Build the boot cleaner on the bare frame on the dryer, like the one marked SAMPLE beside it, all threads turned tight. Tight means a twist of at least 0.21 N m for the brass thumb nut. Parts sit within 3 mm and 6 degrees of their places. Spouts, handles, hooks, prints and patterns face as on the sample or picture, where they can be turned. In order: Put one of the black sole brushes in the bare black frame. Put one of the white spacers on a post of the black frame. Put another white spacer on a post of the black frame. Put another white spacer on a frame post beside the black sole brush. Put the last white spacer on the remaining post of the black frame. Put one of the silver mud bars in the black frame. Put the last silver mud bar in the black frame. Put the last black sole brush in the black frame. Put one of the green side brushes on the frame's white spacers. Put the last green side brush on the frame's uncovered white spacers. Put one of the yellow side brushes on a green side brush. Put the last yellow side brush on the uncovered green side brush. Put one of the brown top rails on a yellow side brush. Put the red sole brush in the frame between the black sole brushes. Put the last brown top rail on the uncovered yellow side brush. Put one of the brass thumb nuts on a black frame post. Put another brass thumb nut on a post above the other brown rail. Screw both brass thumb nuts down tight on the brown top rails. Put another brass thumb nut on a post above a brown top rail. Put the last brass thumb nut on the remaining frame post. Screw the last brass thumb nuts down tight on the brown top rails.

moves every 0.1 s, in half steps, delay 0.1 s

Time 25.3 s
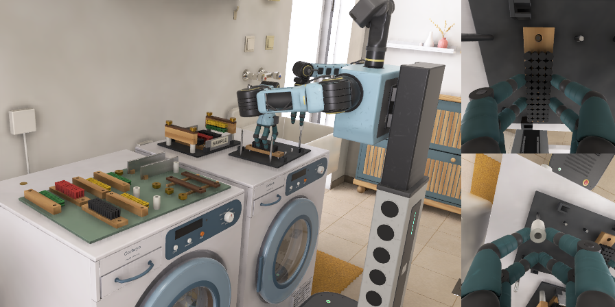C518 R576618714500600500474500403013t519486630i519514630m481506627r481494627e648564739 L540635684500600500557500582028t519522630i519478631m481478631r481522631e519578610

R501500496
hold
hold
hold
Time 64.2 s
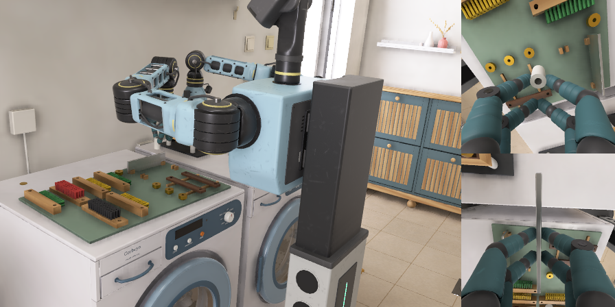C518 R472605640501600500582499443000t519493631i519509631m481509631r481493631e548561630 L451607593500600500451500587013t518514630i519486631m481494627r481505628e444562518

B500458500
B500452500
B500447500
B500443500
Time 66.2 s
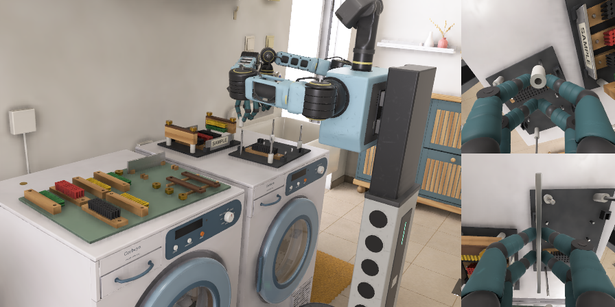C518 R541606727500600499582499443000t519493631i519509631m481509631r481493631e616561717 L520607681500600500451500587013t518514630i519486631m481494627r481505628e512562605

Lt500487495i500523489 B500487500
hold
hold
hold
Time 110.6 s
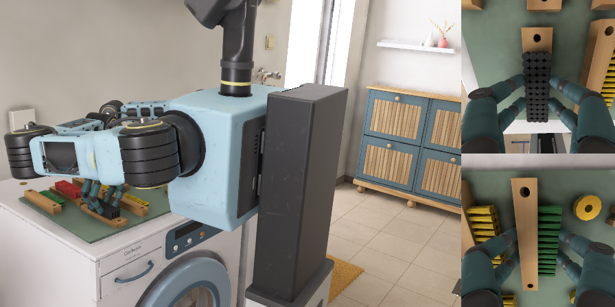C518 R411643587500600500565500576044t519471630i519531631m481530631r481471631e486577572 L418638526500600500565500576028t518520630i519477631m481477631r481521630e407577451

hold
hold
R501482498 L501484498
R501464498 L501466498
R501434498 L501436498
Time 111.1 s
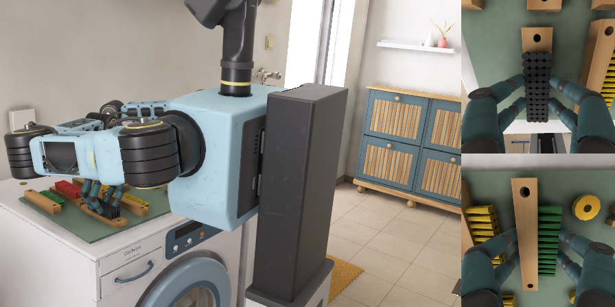C518 R411642587500600500564500576044t519471630i519531631m481530631r481471631e486577573 L418637526500600500565500576028t518520630i519477631m481477631r481521630e407576451

R507408496 L501410498500498500500
R524390495500506500500 L505390503500496500500
R544384494500514500500 L509384510500494500500
R575390493500526500500 L517392522500490500500
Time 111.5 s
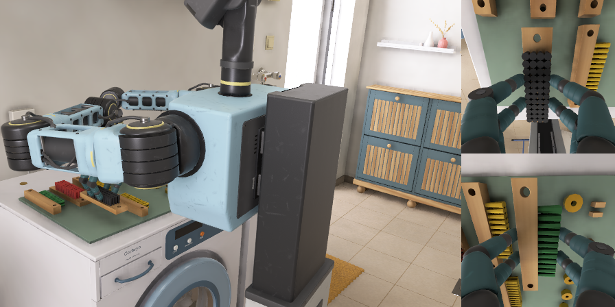C518 R413625587500600500566500575044t519471630i519531631m481530631r481471631e490570577 L419621527500600500564500577028t518520630i519477631m481477631r481521630e406569451

R600404492500534500500 L523404531500486500500
R623430492499542498500 L529430537500482500500
R637454490499546498500 L531454543500480500500
R642476488499550498500 L531476543500480500500
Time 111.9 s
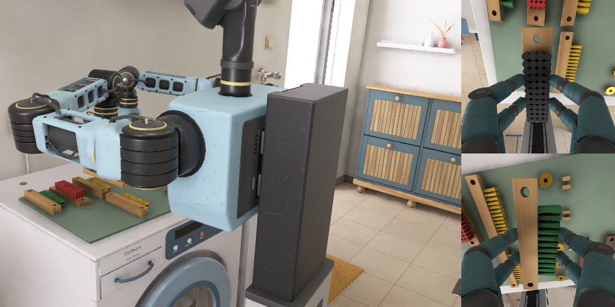C518 R430613586499600501580500560044t519471630i519531631m481530631r481471631e507567585 L422608533500600500557500582028t518520630i519477631m481477631r481521630e410563458

R640490487498548499500 L529490542500480500500
R617496487497542497500 L524496535500484500500
R587498490497536497500 L517498524501488502500
R552500493499544496500 L510498514
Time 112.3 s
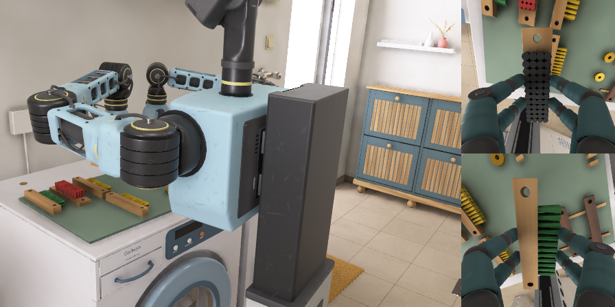C518 R450611585499600500592501538044t519471630i519531631m481530631r481471631e526567589 L427607539500600499548501587028t518520630i519477631m481477631r481521630e415562464

R524500495499562498500 L503498503502496499500
R510500497499592498500 L502498499502498499500
R503498497500616500500
R501498498500630500500
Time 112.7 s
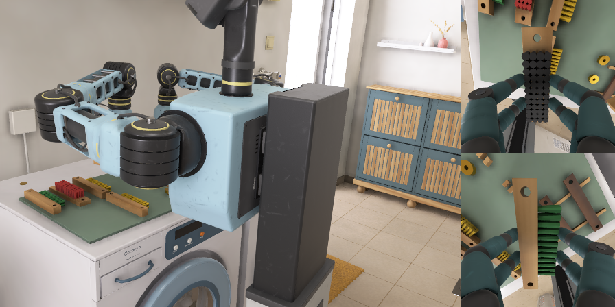C518 R453612585500600500600500495044t519471630i519531631m481530631r481471631e529567589 L427607540500600500547500588028t518520630i519477631m481477631r481521630e416562465

R501498498500636500500e498496501
R501498496499638498500 L501498496
R501498496499640498500
R501498496500640500500
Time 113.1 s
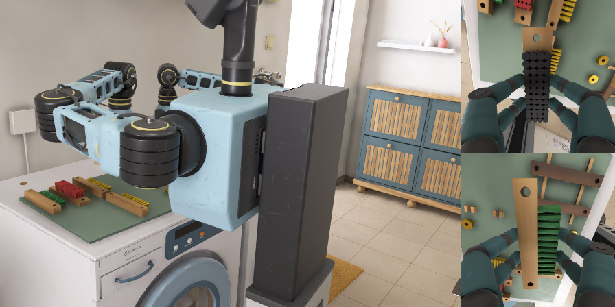C518 R453612585500600500576500435044t519471630i519531631m481530631r481471631e529566589 L427607540500600500547500588028t518520630i519477631m481477631r481521630e416562465

R501498498500640500500
R501498498500640500500 Lt500480493
R501496498500638500500
R501498498500622500500
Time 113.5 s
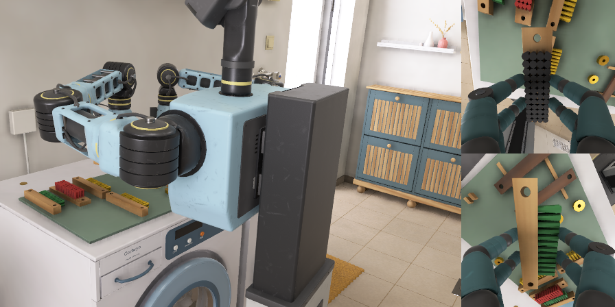C518 R453611585500600500508500400044t519471630i519531631m481530631r481471631e529567589 L427607540500600500547500588028t518520631i519477631m481477631r481521630e416562465

R501498496500602500500
R501498496500566500500
hold
R501498498
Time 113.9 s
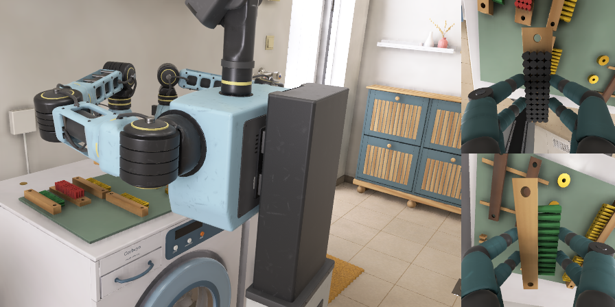C518 R453611585500600499456500410044t519471630i519531631m481530631r481471631e529567589 L427607540500600500547500588028t518521631i519477631m481477631r481521630e416562465

R501498498500504500500
hold
hold
hold
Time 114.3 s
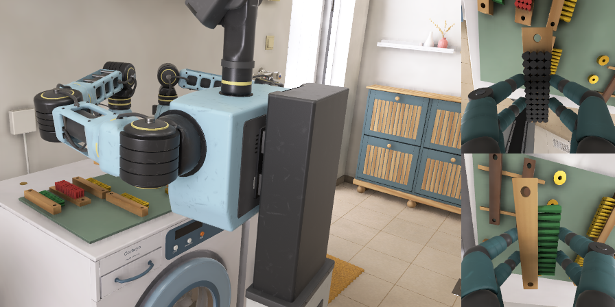C518 R453611585500600499453499412044t519471630i519531631m481530631r481471631e529567589 L427607540500600500547500588028t518521631i519477631m481477631r481521630e416562465

Rt500520494 B500499500
B500496500
B500491499
B499487499
B499482499
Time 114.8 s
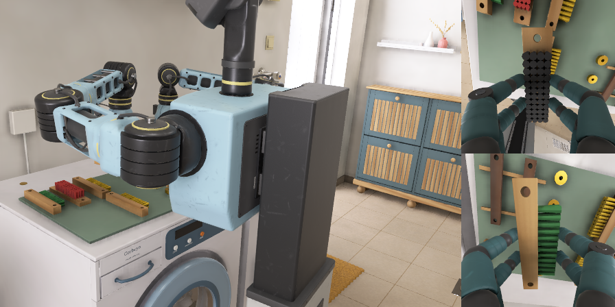C518 R454611586500600500453500412044t519471630i519531631m481530631r481471631e531567591 L428607542500600500547500588028t518521631i519477631m481477631r481521630e417562468

B499478498
R501498498 B499473498
B499469498
B499465498
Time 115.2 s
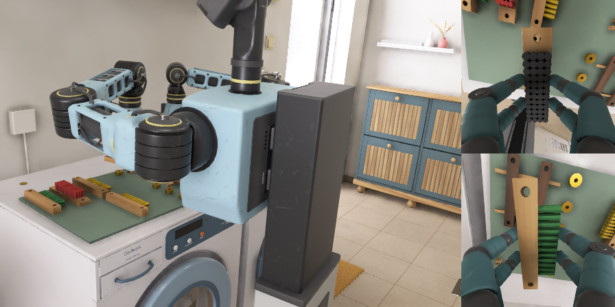C518 R460611595500600499453500412044t519471630i519531631m481530631r481471631e537567600 L434607551500600500547500588028t518521631i519477631m481477631r481521630e423562477

B498461497
B498457496
Li500533484m500532484r500471487 B498454496
B498451496
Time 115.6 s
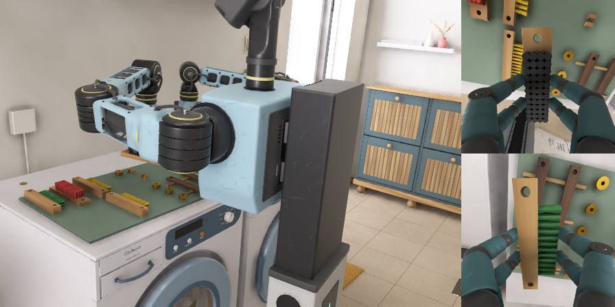C518 R471611609500600499452500412044t519471630i519531631m481530631r481471631e548567614 L444607565500600500548500588028t518521631i519477631m481477631r481521630e433562492

B498447496
B498444496
B497442496
B497440496
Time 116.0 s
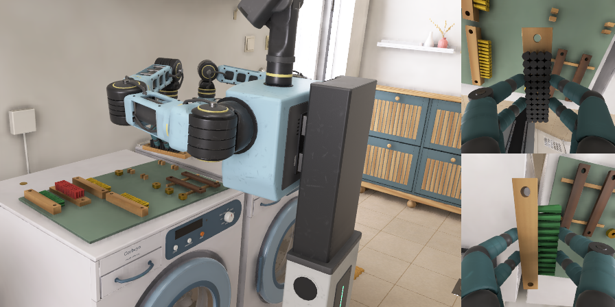C518 R487612631500600499451499413044t519471630i519531631m481530631r481471631e563567632 L460607587500600500549500587028t518521631i519477631m481478630r481521631e446562512

B497438495
B497436495
B497434495
B497433495
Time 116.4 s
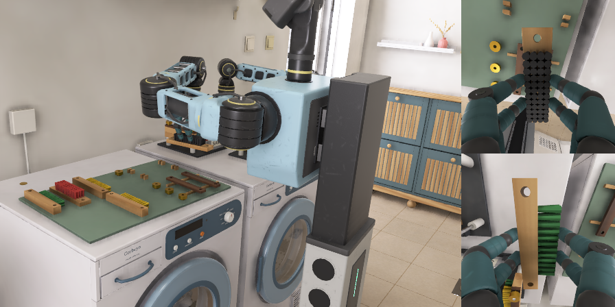C518 R504611653500600499449499414044t519471630i519531631m481530631r481471631e580567653 L476607609500600500550500586028t518521631i519477631m481478630r481521631e462562535

B497432495
B497432495
B497432495
B497432494
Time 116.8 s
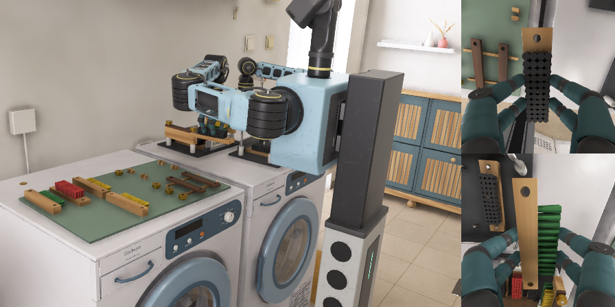C518 R523612676500600499448499414044t519471630i519531631m481530631r481471631e599567676 L494607633500600500552500586028t518521631i519477631m481478630r481521631e478562559

B497432495
B497433495
B497435495
B497436495
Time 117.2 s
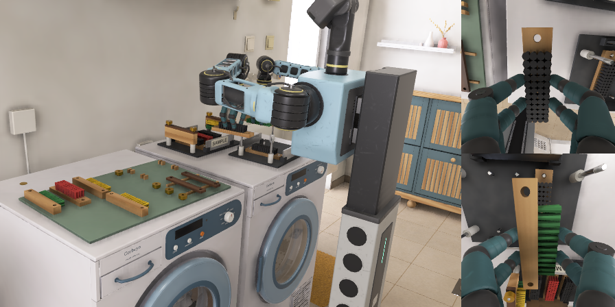C518 R539612696500600499447499415044t519471630i519531631m481530631r481471631e617567697 L510607654500600500553500585028t518521631i519477631m481478630r481521631e495562582

B498437495
B498439496
B498442496
B497444496
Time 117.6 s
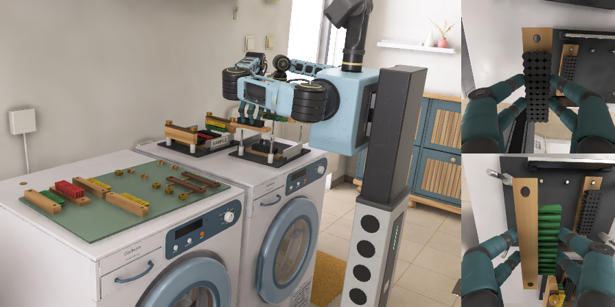C518 R557612717500600499446499416044t519471630i519531631m481530631r481471631e634567717 L527607675500600500554500584028t518521631i519477631m481478630r481521631e511562603

R501496496502500499500 B497447496
R501496496 B498450496
B498454496
B498457496
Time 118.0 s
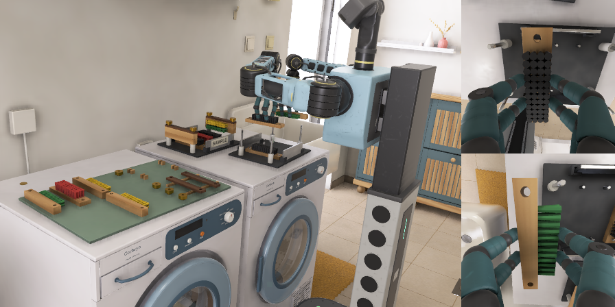C518 R574611736500600500445500417044t519471630i519531631m481530631r481471631e649567733 L543607695500600500555500583028t518521631i519477631m481478630r481521631e524562621

B498461497
B499464498
B499469498
B499473498
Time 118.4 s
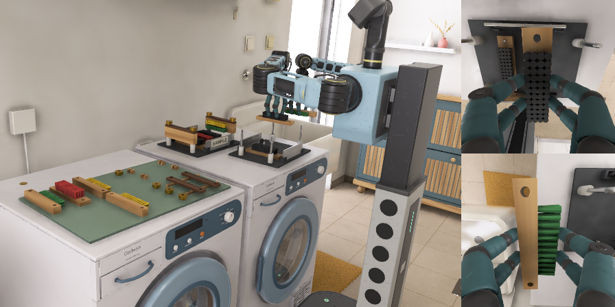C518 R584611749500600500444500417044t519471630i519531631m481530631r481471631e659567745 L554607707500600500556500583028t518521631i519477631m481478630r481521631e534562633

B499477498
B499481499
B499486499
B500491499
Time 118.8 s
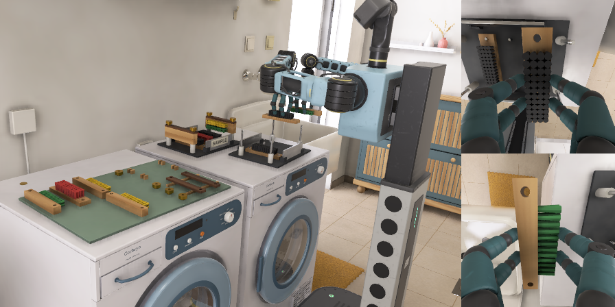C518 R589611754500600500444500417044t519471630i519531631m481530631r481471631e665567751 L559607713500600500556500583028t518521631i519477631m481478630r481521631e539562640

hold
hold
hold
hold
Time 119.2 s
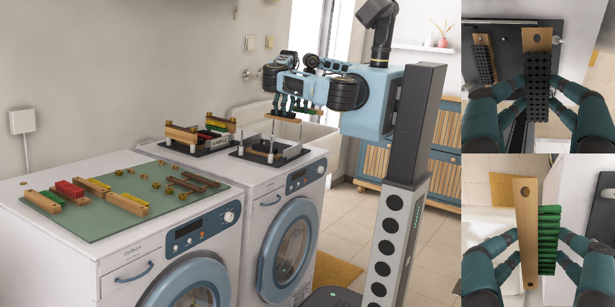C518 R590611756500600500444500417044t519471630i519531631m481530631r481471631e666567751 L559607714500600500556500583028t518521631i519477631m481478630r481521631e540562640

hold
hold
hold
hold
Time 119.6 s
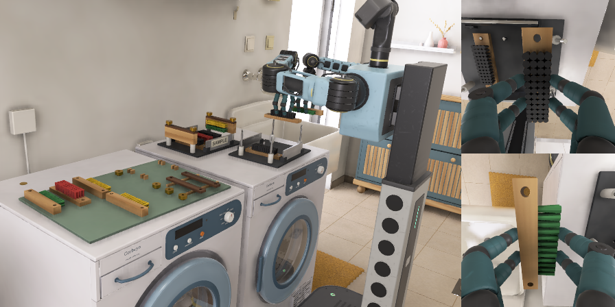C518 R590611756500600500444500417044t519471630i519531631m481530631r481471631e666567751 L560607714500600500556500583028t518521631i519477631m481478630r481521631e540562641

L497498488
L493498481500502500500
L487500470
L483504463500504500500
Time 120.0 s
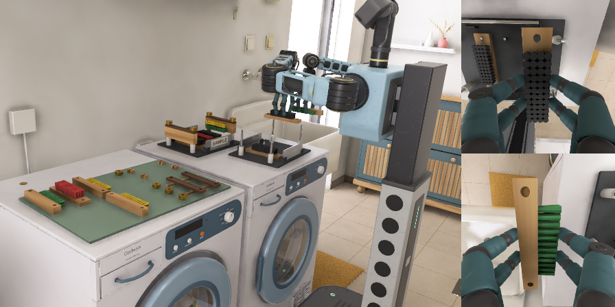C518 R590611756500600500444500417044t519471630i519531631m481530631r481471631e666567751 L559607713500600500556500583028t518521631i519477631m481478630r481521631e538562639

L484520465
L488542472
L493568483
L497588490
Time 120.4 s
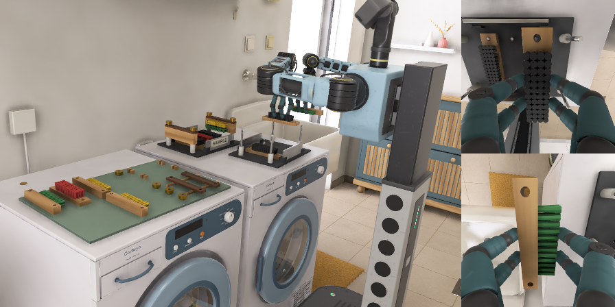C518 R590611756500600500444500417044t519471630i519531631m481530631r481471631e666567751 L557611708500600500558500582028t518521631i519477631m481478630r481521631e534565635

Rt500519495m500467487r500532488 L501598496
L501598496
L501580496
L501558496
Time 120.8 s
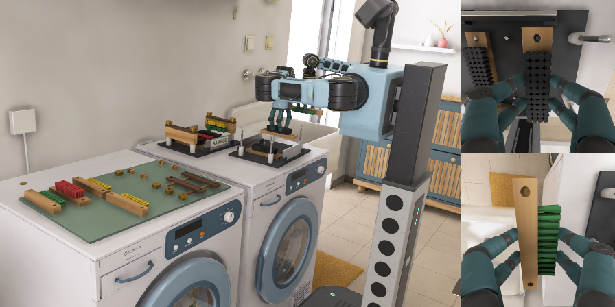C518 R590611756500600500444500417044t519471630i519530631m481530631r481470631e666567751 L556626708500600499558500582028t518521631i519477631m481478630r481521631e534572634

L501532498
hold
hold
hold
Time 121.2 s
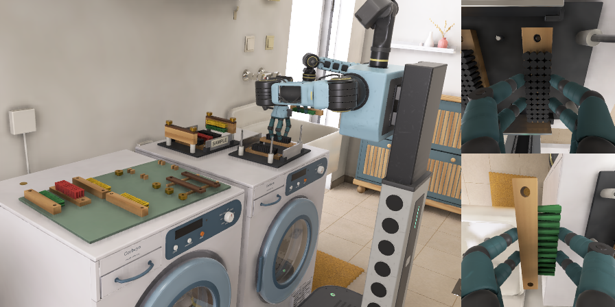C518 R590611756500600500444500417044t519471630i519530631m481530631r481470631e666567751 L556632708500600500558500582028t518521631i519477631m481478630r481521631e535574634

hold
L499498496
hold
L499500496
L501502498
L501504498
L501504498
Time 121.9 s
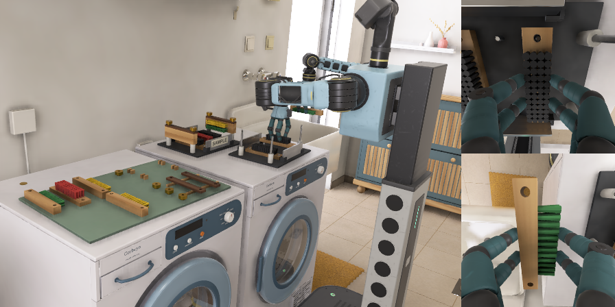C518 R590611756500600500444500417044t519471630i519530631m481530631r481470631e666567751 L556633708500600500558500582028t518521631i519477631m481478630r481521631e535574634

L501506498500502500500
L501508496
L501510496
L499508496
